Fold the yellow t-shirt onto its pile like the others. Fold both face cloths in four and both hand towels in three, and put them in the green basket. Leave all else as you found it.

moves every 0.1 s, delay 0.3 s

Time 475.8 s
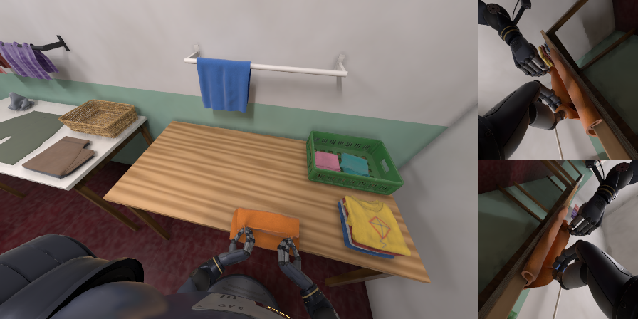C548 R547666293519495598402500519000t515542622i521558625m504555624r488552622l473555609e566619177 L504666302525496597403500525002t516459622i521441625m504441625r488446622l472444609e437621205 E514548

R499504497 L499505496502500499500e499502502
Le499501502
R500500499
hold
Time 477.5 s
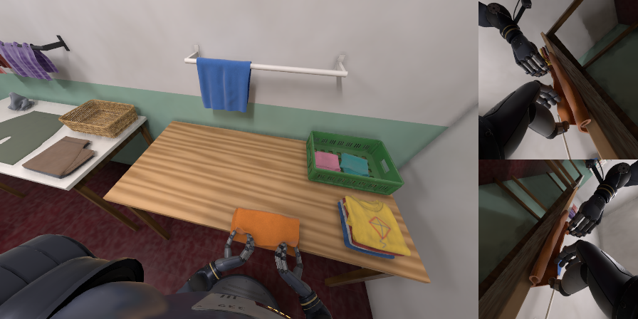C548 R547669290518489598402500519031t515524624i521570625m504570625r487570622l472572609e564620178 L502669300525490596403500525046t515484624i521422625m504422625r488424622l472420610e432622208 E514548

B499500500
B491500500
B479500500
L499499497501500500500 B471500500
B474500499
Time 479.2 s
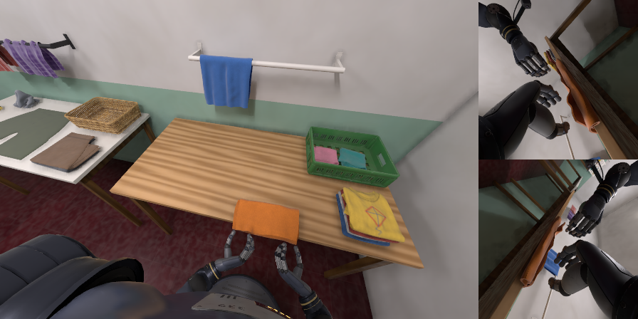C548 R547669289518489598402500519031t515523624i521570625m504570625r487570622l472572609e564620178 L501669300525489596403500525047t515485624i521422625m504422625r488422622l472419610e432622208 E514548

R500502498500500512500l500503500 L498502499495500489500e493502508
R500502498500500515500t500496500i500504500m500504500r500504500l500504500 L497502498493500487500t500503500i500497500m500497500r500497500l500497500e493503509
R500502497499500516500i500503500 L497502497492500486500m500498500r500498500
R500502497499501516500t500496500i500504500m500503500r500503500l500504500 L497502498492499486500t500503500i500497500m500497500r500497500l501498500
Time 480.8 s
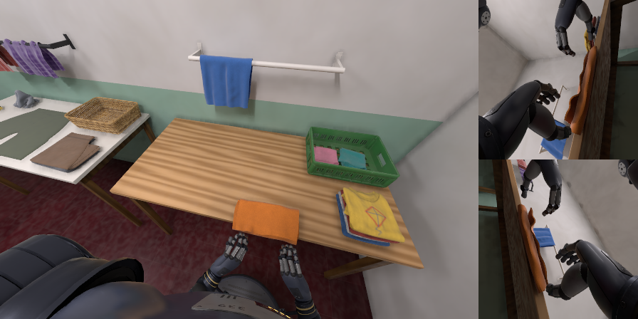C548 R548673287520510597435427521059t515510624i521584625m504584626r487585622l472587609e563625185 L497673298523510597432573508067t515494624i521412625m504412625r487412622l473412610e434626215 E514548

R501502501499500517500t500496500i500504500m500504500r501503500l500503499 L498502502493499485500
R501501501500500516500r501503500l500502500 L498502502492499485500t500503500i500497500m500497500r500497500l499496498
R502502501500501516500t500496500i500503500m500503500r500504500l500502499 L499502502492500486500i500498500
R502502501499501516500t500496500i500503500m500503500r500504500l500502499 L498502502492500486500t500503500i500497500m500497500r500497500l499494498
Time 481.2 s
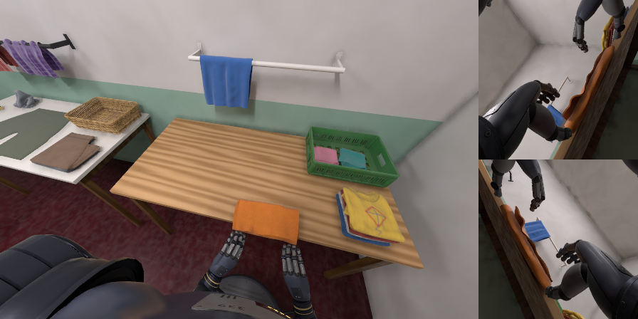C548 R549674287517516597456413522067t515506624i521588625m504588626r487589622l472590609e562626187 L496674299527516595451587499073t515497624i521409625m504409625r487409622l473410609e436627217 E514548

R501501502499500517500t500496500i500504500m500504500r500503500l500504498 L498502503492499486500
R502501502500500517500t500497500m500504500r500503500l499506498 L499501503492499486500t500503500i500497500m500498500r500497500l500495498
R502501502500501515500t500497500i500503500m500503500r500503500l499506498 L500501503493500486500l500497499
R502501504499501513500 L500501504494500488500t500501500i500499500m500499500r500499500
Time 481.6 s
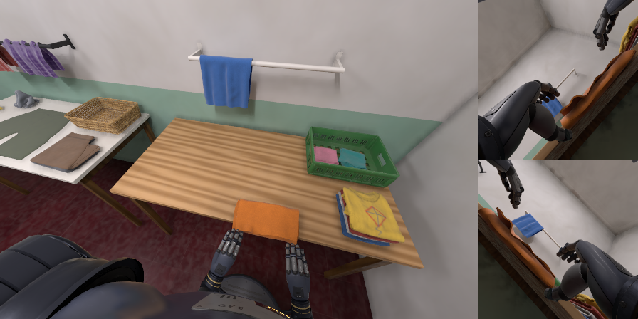C548 R550675288513521597480405523076t515501624i521592625m504592626r488593622l473591609e560626189 L496675300530521593472595488079t515500624i521406625m504406625r487405622l472407608e439627217 E514548

R502501508500500508500l500502499 L502500509496500493500
R503500513500500503500 L503501513
R504500518 L505501517
R504500520 L506500520
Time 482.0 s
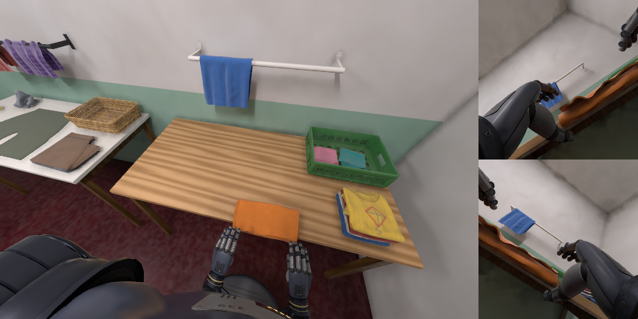C548 R550676289509524597501403524083t515498624i521596625m504596626r488596622l472597606e558627191 L496676301534524591491597478083t515503624i521404625m504405625r487403622l472404606e440628219 E514548

R504500520 L505500519
R503500517 L504500517
R502500512 L503500512
R502500508 L502500508
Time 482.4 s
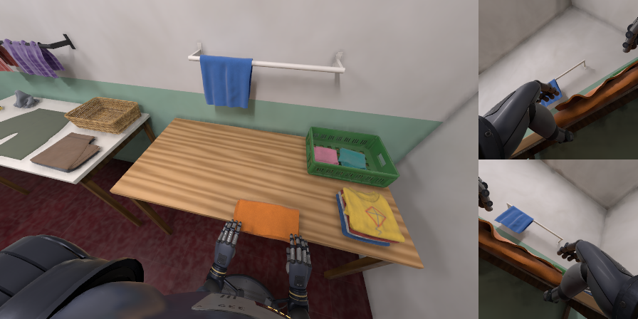C548 R552676297508524597502403524083t515497624i521596625m504596626r488596622l472597606e559629196 L498676309535524591491597478083t515502624i521404625m504404625r487403622l472404606e442630224 E514548

L501500503
R500500501
hold
hold
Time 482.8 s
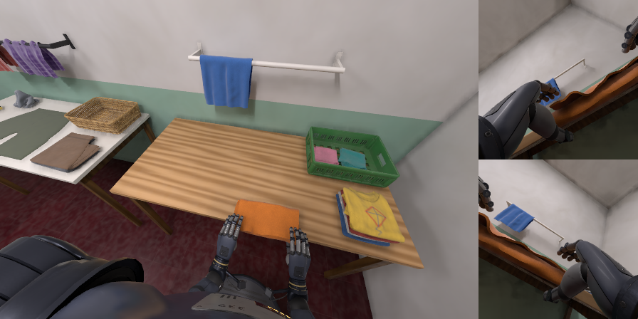C548 R553676302508524597502403524083t515497624i521596625m504596626r488596622l472597606e559630199 L499676314534524591491597478083t515502624i521404625m504404625r487403622l472404606e443631227 E514548

Rt500501500r500498500 Lt500499500m500501500r500503500l500501501
Rt501506501i500497501m500499500l500498501 Lt500495500i500503500m500502500
Rt500503500i500498500m500498500l500501500 Lt500498500r500502500
Rt500504501i500498500m500499500l500498501 L501499500t500495500i500503500m500502500
Rt500508501i500496500m500498500 Lt500501500i500501500m500501500
Rt500499500i500500499m500499500 L500500500
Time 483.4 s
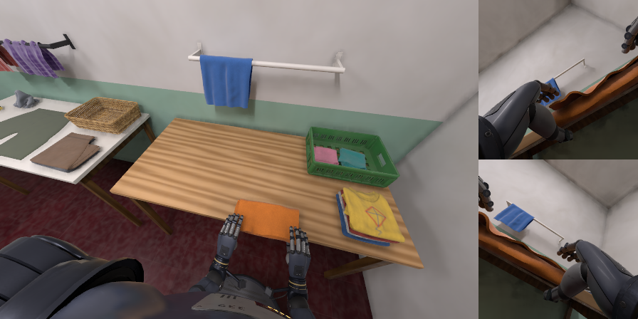C548 R553676302508524597502403524078t515501625i521594626m504595626r488595622l472596606e559630199 L499676314534524591491597478078t515499624i521406625m504406625r487406622l472405607e443631226 E514548

Rt500499499i500498500m500497500r500497500l500498501 Lt500499500r500503500l500503501
R500499499t500498499m500499500 Lt500494500i500503500m500502500r500507500l500506502
Rt500500499i500499500m500498500r500498500 Lt500498500i500502500r500502500l500501501
Rt500502500i500498500 Lt500496500i500503500m500503500r500505500l500504501
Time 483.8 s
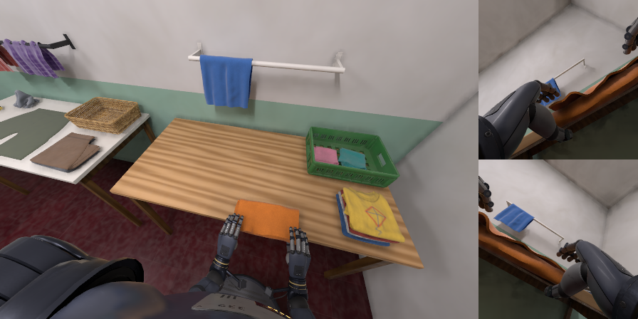C548 R553676302508524597502403524075t515503625i521592625m504593626r488594622l472594607e559630199 L499676314534524591491597478077t515499624i521407625m504407625r487407622l472406607e444631226 E514548

Rt500502500i500498500m500496500r500497500l500497501 Lt500499500i500502500m500503500r501500500l500500501
Rt500504500m500499500 L501499499t500496500i500502500m500501500r500504500l500504501
Ri500497500m500497500r500498500 Lt500498500i500503500m500503500r500501500l500501500
Ri500499500m500499500r500497500l500498501 Lt500497500i500502500m500501500r500504500l500504500
R500499499t500507500i500496500m500497500 Lt500492500i500505500m500503500r500504500l500503500
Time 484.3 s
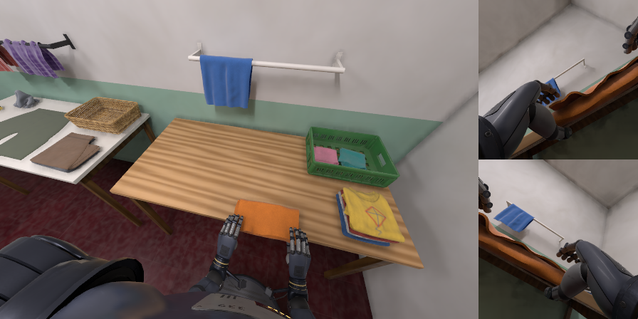C548 R553676302508524597502403524070t515505624i521589626m504590626r488590622l472591608e559630198 L499676314534524591491597478069t515494624i521411625m504410625r488412622l472410609e444631226 E514548

Rt500502500i500499500m500499500 Lt500499500i500501500m500501500r500503500
Rt500506500i500496500m500498500r500494500l500497500 Lt500502500m500502500r500498500l500497500
Rt500499500m500496500r500497500 Lt500501500i500501500m500504500r500499500l500499500
Rt500503500i500498500m500499500r500495500l500495500 Lt500496500i500503500m500501500r500503500l500504500
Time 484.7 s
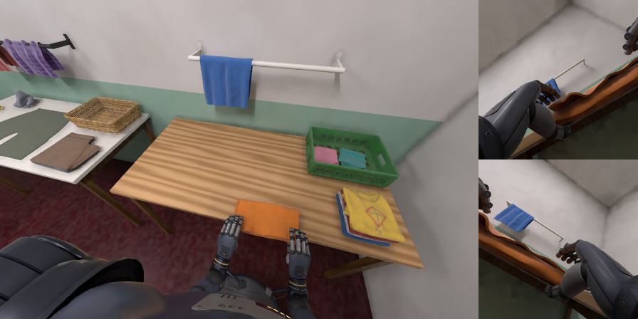C548 R553675302508524597502403524062t515510624i521586626m504587626r488587622l472589609e559630198 L499675314534524591491597478060t515489624i521415625m504413625r488416622l473415609e444631226 E514548

R499500500t500498500m500498500r500500499l500500499 L500499499t500499500i500502500m500502500r500501500l500502500
Rl500501500 Lt500496500i500502500r500505500l500504500
Rr500502500 Lt500501500i501500500r500498500l500498500
Rt500502500i500497500m500497500r500499500l500498500 Lt500499500i500502500m500503500r500501500l500501500
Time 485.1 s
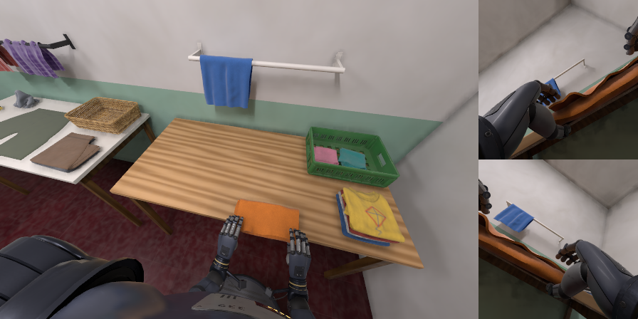C548 R553675302508524597502403524057t515512624i521584626m504585626r488582622l472584610e559630198 L499675314534524591491597478058t515489625i521416625m504415625r488417622l473416609e444631226 E514548

Rt500505500i500498500m500499500r500495500l500494500 Lt500497500i500502500m500501500r500503500l500504500
Rt500502500i500498500m500498500r500498500l500498500 Lt500499500m500502500r500501500l500501500
Rt500504500i500498500m500498500r500495500l500496500 Lt500496500i500502500r500504500l500503500
Rt500502500i500497500m500496500r500499500l500499500 L501500500t500499500i500503500m500504500r500501500l500501500
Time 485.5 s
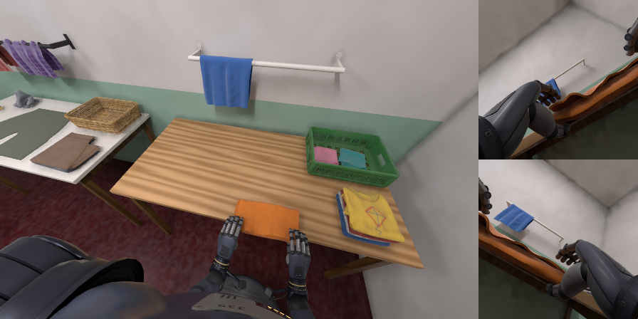C548 R552675302508524597502403524055t515512624i521582626m504583626r488582621l472583609e559630198 L499675314534524591491597478054t515487625i521418625m504417625r488419622l473418609e443631226 E514548

R500499499t500504500i500498500m500499500r500496500l500496500 Lt500497500i500502500m500501500r500504500l500504500
Rt500501500i500498500m500498500r500501500l500501500 L501499499500499499500t500500499m500503500r500499500l500499500
Rt500499500i500499500r500501500 L500499499t500500499r500499500
Rt500499500 Lt500501500
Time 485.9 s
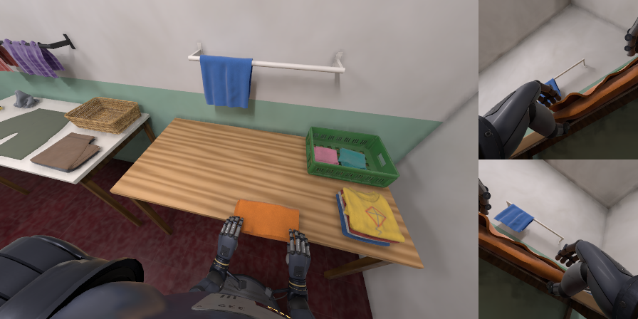C548 R552675301508524597502403524049t515516624i521579626m504580626r488578621l472580609e559630198 L500675314534524591491597478049t515485625i521421625m504420625r488422622l472420609e444631226 E514548

Rt500502500i500497500m500497500r500498500l500498500 Lt500498500i500503500m500503500r500502500l500502500
Rt500505500m500498500r500494500l500494500 Lt500496500i500502500m500501500r500505500l500506500
Rt500502500i500498500m500498500r500498500l500498500 Lt500498500i500502500m500502500r500502500l500502500
Lt500496500i500502500r500505500l500505500
Ri500499500r500498500l501498500 Lt500498500i500503500m500503500r500501500l500501500
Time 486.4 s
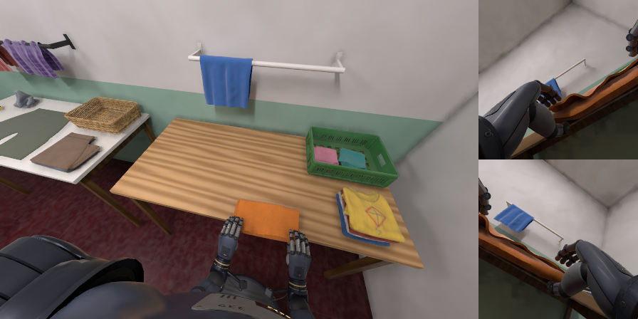C548 R552675301508524597502403524046t515516624i521577626m504577626r488578621l472579609e559630198 L500675313534524591492597478046t515484624i521422625m504423625r488422622l473420609e444631225 E514548

Rt500505499i500497499m500498499r500494500l501494500 Lt500498500i500502500m500501500r500504500l500504500
R500499500t500502500i500498500m500497500r500498500l500499500 L501499499t500493499i500504499m500502499r500503500l500503500
Rt500504500i500498500m500498500r500496500l500497500 Lt500499500i500501500m500501500r500503500
R500500499t500499500i500501500m499500500r500501500l500501500 L500500500t500495500i500503500m500502500r500503500l500503500
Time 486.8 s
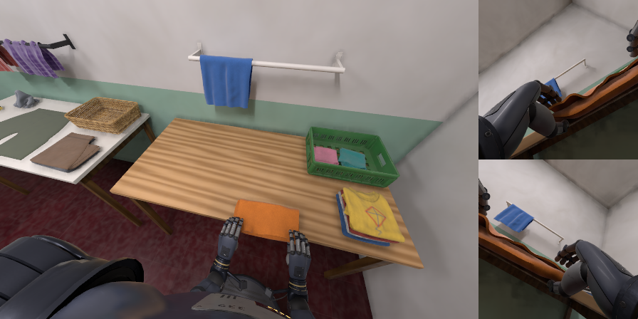C548 R552675301508524597502403524043t515518624i521575626m504576626r488575621l472576609e559630198 L500675313534524591492597478040t515480624i521425625m504425625r488426622l472425609e444631226 E514548

Rt500502500i500497500m500497500r500499500l500499500 Lt500500501i500500501m500500501l500502500
Rt500503500m500498500r500497500l500496500 L500500500t500495500i500503500m500501500
Rt500502500m500497500r499500500l500499500 Lt499500500i500501500r500501500l500501500
Rt500504500r500496500l500496500 Lt500502500m500502500r500497500l500497500
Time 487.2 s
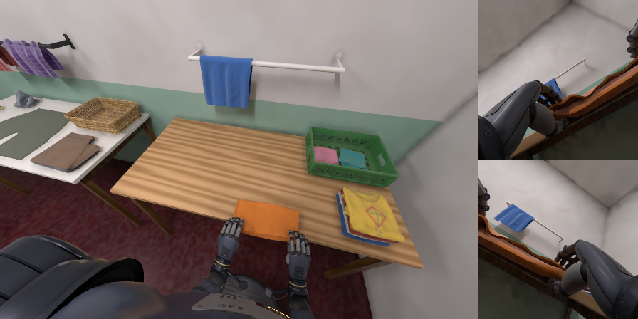C548 R552675301508524597502403524038t515521624i521574625m504574625r488571621l473574609e559630197 L500675313534524591492597478034t515476624i521428625m504427625r488430622l472429609e444631225 E514548

R500499500t500502500i500498500m500497500r500499500l500500499 Lt500500501i500502500m500504500r500499500l500499500
Rt500504500i500497500m500499500r500496500l500496500 L500499499t500497500m499500500r500503500l500502500
Rt500508498i500494499m500497499r500496500l500497500 Lt500491498i500504499m500500499l500504500
Rt500512497i500493499m500496499l500496500 Lt500499500i500501500m500502500r500500499l500501500
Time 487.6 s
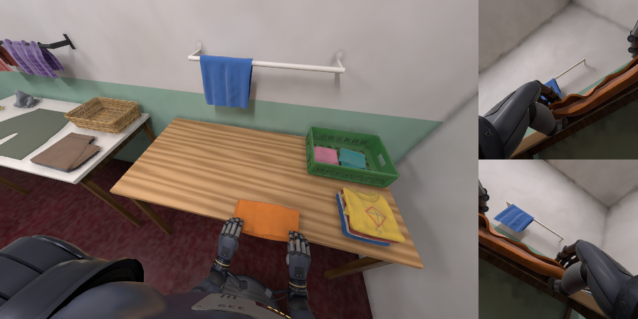C548 R552675301508524597502403524031t515524624i521571625m504571625r487569622l472570609e559630197 L500675313534524591492597478032t515476624i521429625m504428625r488430622l472428609e444631225 E514548

Rr500497500l500497500 Lt500499500i500502500m500504500r500501500l500501500
R499500499t501508498i500495499 Lt500501501
Rm500497500r500498500l500498500 Lt500498500i500501500m500499500r500504500l500504500
Rt501507499i500495499r500498500l500498500 Lt500492498i500503499m500501500r500504500
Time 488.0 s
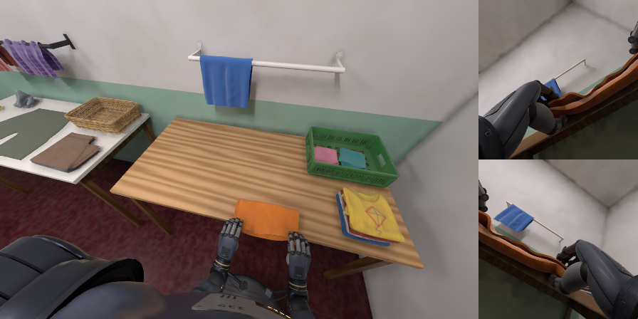C548 R552675301508524597502403524020t515532623i521565625m504567625r487564621l472567609e559630197 L500675313534524591492597477026t515472624i521432625m504430625r488432621l472431609e444630225 E514548

R500499500 Lt501487497i500506499m500502500l500503500
Rt501507498i500495499m500497499r500498500l500498500 L501499500t501488497m500503499
Rt500506498i500495499m500497499r500497500l500498500 Li500505499m500503499r500501500l500501500
Lt500491498i500505499m500504499r500502500l500502500
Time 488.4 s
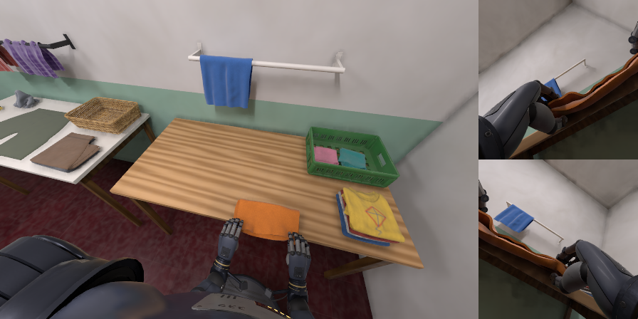C548 R552675301508524597502403524014t516535623i521563624m504565625r487562622l472564609e559630197 L500675313534524591492597478021t515469624i521434625m504432625r488436622l472434609e444630225 E514548

Rl500499500
Rt500506498m500498500l500499500 L500500500t500492498i500505499l500502500
R500500499 L500500499i500506499m500502500r500502500l500502500
Lt500493498m500502500
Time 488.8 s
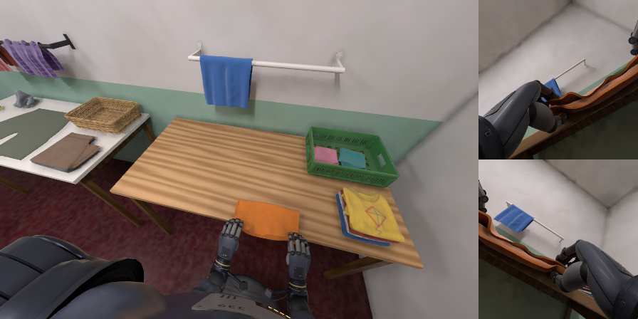C548 R552674301508524597502403524011t516536622i521561624m504563624r487559622l472562609e559630197 L500674313534524591492597478013t516464623i521437625m504434624r488438622l472436609e444630225 E514548

R500499499t500507498i500496499r500499500l500499500 Lm500503500l500502500
Rm500498499 Li500506499r500502500
L501500500t500492497l500502500
Lm500502499
